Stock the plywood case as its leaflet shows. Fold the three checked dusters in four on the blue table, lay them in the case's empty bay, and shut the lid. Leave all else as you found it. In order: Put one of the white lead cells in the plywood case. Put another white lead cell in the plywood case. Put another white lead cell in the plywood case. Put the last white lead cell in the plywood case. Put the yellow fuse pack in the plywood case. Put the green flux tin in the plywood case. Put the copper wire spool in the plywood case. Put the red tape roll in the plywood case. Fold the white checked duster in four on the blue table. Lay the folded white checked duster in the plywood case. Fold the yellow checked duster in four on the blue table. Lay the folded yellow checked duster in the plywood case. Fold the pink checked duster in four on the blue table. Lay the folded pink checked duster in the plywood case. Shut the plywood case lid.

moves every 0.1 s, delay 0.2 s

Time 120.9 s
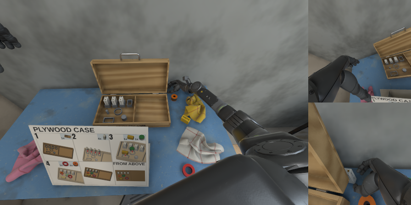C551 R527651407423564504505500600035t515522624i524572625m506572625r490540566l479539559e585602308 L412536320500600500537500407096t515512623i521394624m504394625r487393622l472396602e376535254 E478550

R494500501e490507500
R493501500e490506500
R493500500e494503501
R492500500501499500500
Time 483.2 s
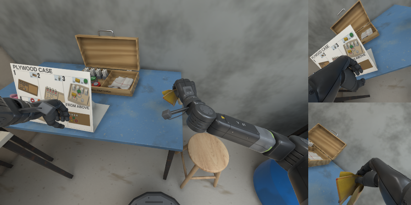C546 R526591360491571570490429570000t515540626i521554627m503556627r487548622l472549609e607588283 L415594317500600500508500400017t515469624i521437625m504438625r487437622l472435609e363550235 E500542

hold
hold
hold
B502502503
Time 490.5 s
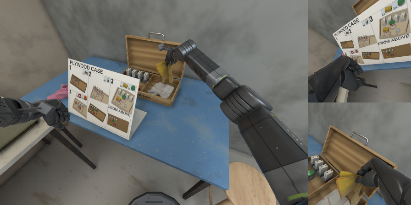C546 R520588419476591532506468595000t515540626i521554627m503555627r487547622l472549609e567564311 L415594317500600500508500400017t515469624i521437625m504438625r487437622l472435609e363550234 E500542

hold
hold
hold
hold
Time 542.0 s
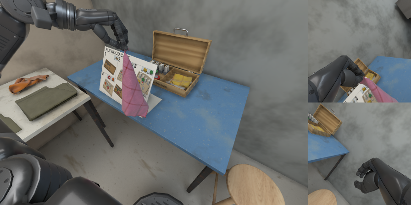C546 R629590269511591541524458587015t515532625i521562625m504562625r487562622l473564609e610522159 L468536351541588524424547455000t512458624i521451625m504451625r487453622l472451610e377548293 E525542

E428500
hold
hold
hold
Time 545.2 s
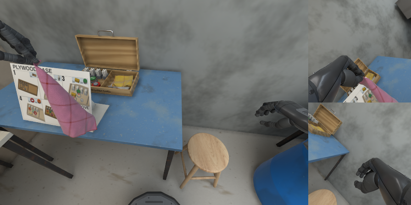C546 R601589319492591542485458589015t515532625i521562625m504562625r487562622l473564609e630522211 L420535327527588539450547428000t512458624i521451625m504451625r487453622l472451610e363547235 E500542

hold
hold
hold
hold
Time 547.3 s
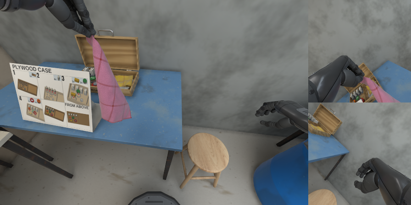C546 R600590319492591542485458589015t515532625i521562625m504562625r487562622l473564609e630522211 L462521335514586549476551417000t512458624i521451625m504451625r487453622l472451610e381531280 E500542

L538490520501489500500e548476528
L538490521501488500500e550476524
L538490521501489500500e550479520
L538490520501489499500e551480516
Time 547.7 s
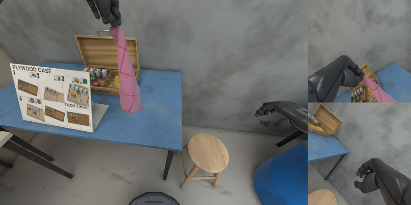C546 R600590319492591542485458589015t515532625i521562625m504562625r487562622l473564609e630522211 L478517343506586551488551415000t512458624i521451625m504451625r487453622l472451610e399521293 E500542

L538491520502489499500
L535491519502489500500
L522494512501493500500
Lm500506497
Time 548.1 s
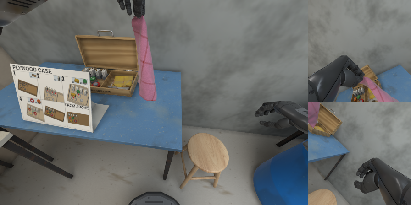C546 R600590319492591542485458589015t515532625i521562625m504562625r487562622l473564609e630522211 L493514352499585552502552415000t512458624i521451625m504451625r487453622l472451610e419513300 E500542

hold
hold
hold
hold
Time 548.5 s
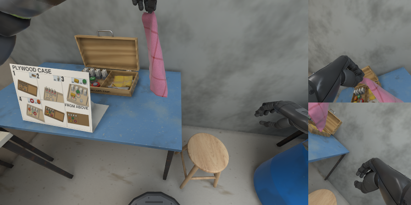C546 R600590319492591542485458589015t515532625i521562625m504562625r487562622l473564609e630522211 L498512355495585553507553415000t512458624i521451625m504451625r487453622l472451610e427511301 E500542

hold
hold
hold
hold
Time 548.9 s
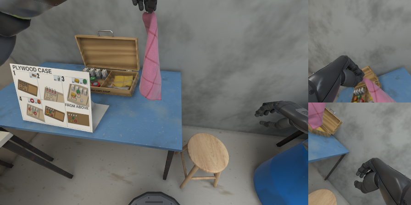C546 R600590319492591542485458589015t515532625i521562625m504562625r487562622l473564609e630522211 L499512355495585553507553415000t512458624i521451625m504451625r487453622l472451610e427511301 E500542

hold
hold
hold
hold
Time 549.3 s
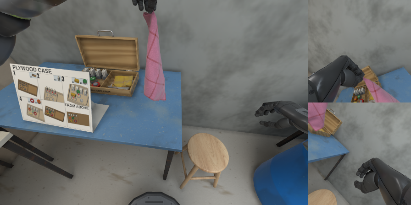C546 R600590319492591542485458589015t515532625i521562625m504562625r487562622l473564609e630522211 L499512355496585553507553415000t512458624i521451625m504451625r487453622l472451610e427511301 E500542

hold
hold
hold
hold
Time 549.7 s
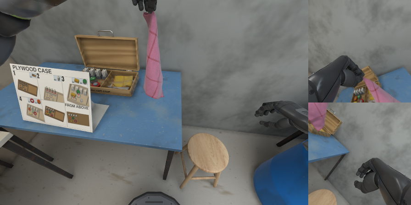C546 R600590319492591542485458589015t515532625i521562625m504562625r487562622l473564609e630522211 L499512355496585553507553415000t512458624i521451625m504451625r487453622l472451610e427511301 E500542

hold
hold
hold
hold
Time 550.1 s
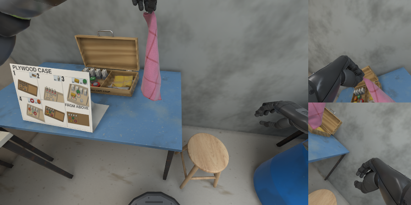C546 R600590319492591542485458589015t515532625i521562625m504562625r487562622l473564609e630522211 L499512355496585553507553415000t512458624i521451625m504451625r487453622l472451610e427511301 E500542

hold
hold
hold
hold
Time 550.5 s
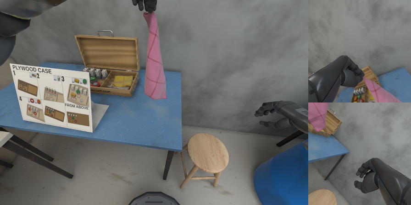C546 R600590319492591542485458589015t515532625i521562625m504562625r487562622l473564609e630522211 L499512355496585553507553415000t512458624i521451625m504451625r487453622l472451610e427511301 E500542

hold
hold
hold
hold
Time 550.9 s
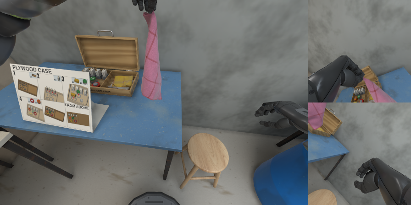C546 R600590319492591542485458589015t515532625i521562625m504562625r487562622l473564609e630522211 L499512355496585553507553415000t512458624i521451625m504451625r487453622l472451610e427511301 E500542

hold
hold
hold
hold
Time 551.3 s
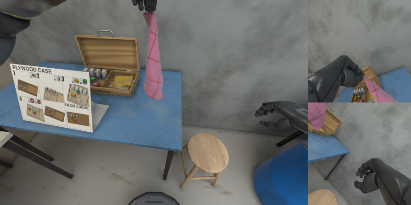C546 R600590319492591542485458589015t515532625i521562625m504562625r487562622l473564609e630522211 L499512355496585553507553415000t512458624i521451625m504451625r487453622l472451610e427511301 E500542

hold
hold
hold
hold
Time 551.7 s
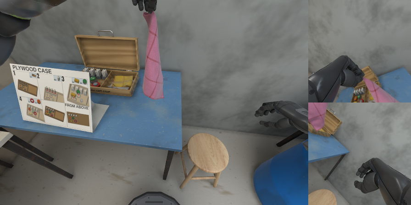C546 R600590319492591542485458589015t515532625i521562625m504562625r487562622l473564609e630522211 L499512355496585553507553415000t512458624i521451625m504451625r487453622l472451610e427511301 E500542

hold
hold
hold
hold
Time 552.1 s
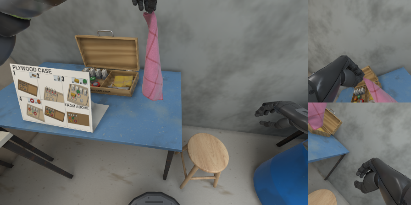C546 R600590319492591542485458589015t515532625i521562625m504562625r487562622l473564609e630522211 L499512355496585553507553415000t512458624i521451625m504451625r487453622l472451610e427511301 E500542

hold
hold
hold
hold
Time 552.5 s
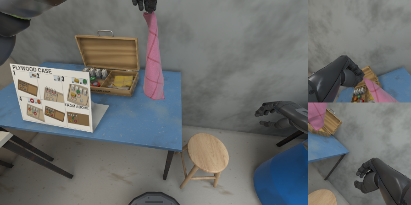C546 R600590319492591542485458589015t515532625i521562625m504562625r487562622l473564609e630522211 L499512355496585553507553415000t512458624i521451625m504451625r487453622l472451610e427511301 E500542

hold
hold
hold
hold
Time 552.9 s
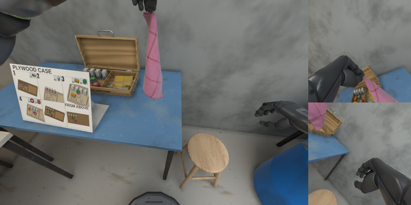C546 R600590319492591542485458589015t515532625i521562625m504562625r487562622l473564609e630522211 L499512355496585553507553415000t512458624i521451625m504451625r487453622l472451610e427511301 E500542

hold
hold
hold
hold
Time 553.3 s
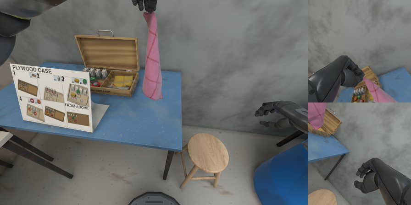C546 R600590319492591542485458589015t515532625i521562625m504562625r487562622l473564609e630522211 L499512355496585553507553415000t512458624i521451625m504451625r487453622l472451610e427511301 E500542

hold
hold
hold
hold
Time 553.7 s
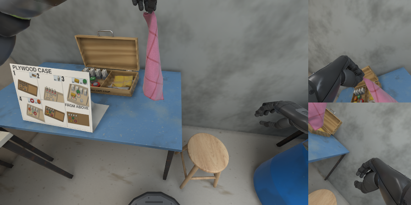C546 R600590319492591542485458589015t515532625i521562625m504562625r487562622l473564609e630522211 L499512355496585553507553415000t512458624i521451625m504451625r487453622l472451610e427511301 E500542

hold
hold
hold
hold
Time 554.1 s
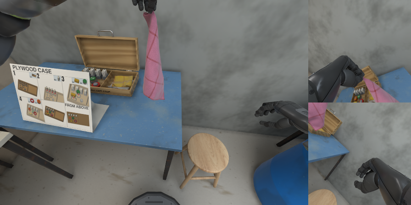C546 R600590319492591542485458589015t515532625i521562625m504562625r487562622l473564609e630522211 L499512355496585553507553415000t512458624i521451625m504451625r487453622l472451610e427511301 E500542

hold
hold
hold
hold
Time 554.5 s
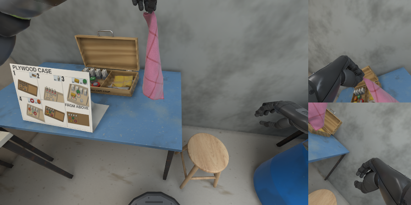C546 R600590319492591542485458589015t515532625i521562625m504562625r487562622l473564609e630522211 L499512355496585553507553415000t512458624i521451625m504451625r487453622l472451610e427511301 E500542

hold
hold
hold
hold
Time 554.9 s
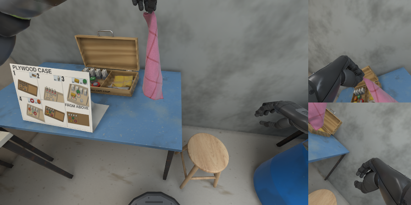C546 R600590319492591542485458589015t515532625i521562625m504562625r487562622l473564609e630522211 L499512355496585553507553415000t512458624i521451625m504451625r487453622l472451610e427511301 E500542

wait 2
R491500504505502505500t500495500i500505500m500505500r500506500l500505500 L499498500
R482501507509504510500t500489500i500511500m500511500r501509500l500510500 L499496500
R475501510512505512500i500510500r500509500l500510500 L500494500
R475501511512506512500r500507500 L500494500
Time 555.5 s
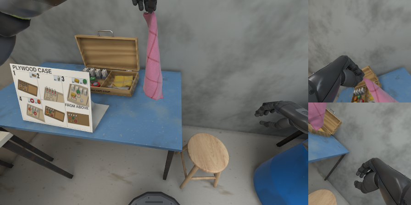C546 R600590319491590543486456589018t515531625i521563625m504563625r487563622l473566609e631525210 L499512355496585553507553415000t512458624i521451625m504451625r487453622l472451610e428511301 E500542

R474501511512506512500 L499495500
R474501511512506512500t500499500 L498495500
R475501511512505512500 L498495500
R475501511512505513500 L498495500
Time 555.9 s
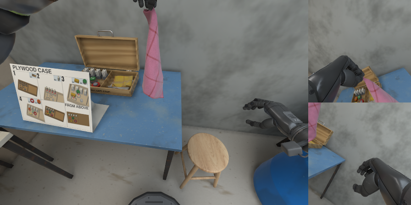C546 R590590324480579558502441581037t515521624i521573625m504573625r487574622l473575609e634546211 L499510355495585553507553415000t512458624i521451625m504451625r487453622l472451610e428510301 E500542

R475502511512505513500 L499495500
R474502511512505512500 L499494500
R475502511512505512500 L499494500
R474502511512505513500e497503561 L498494499
